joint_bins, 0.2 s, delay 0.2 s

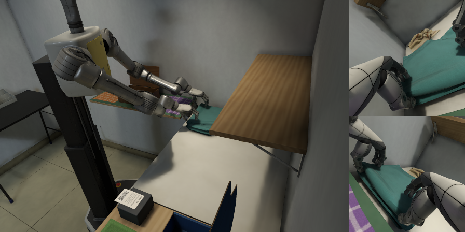R joints 51 -10 -106 53 -1 -65 127, 552 239 74, 26 16 -95, 97 -5 25, 52, tips 13 17 134, 24 85 135, 7 85 135, -12 85 131. L joints 12 43 -35 80 22 -21 22, 639 405 73, 24 1 -97, -94 27 -22, 52, tips 13 -17 134, 24 -85 135, 6 -85 136, -11 -86 131. Torso joints 917. Base. Camera 547 -1093 904, -7 85 -52, 100 2 -10

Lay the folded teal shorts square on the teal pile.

128 130 129 134 128 124 127 128 128 128 128 128 128 128 128 128 128 128 128 128 126 130 129 132 128 126 129 127 128 128 128 128 128 128 128 128 128 128 128 128 128 128 128 128
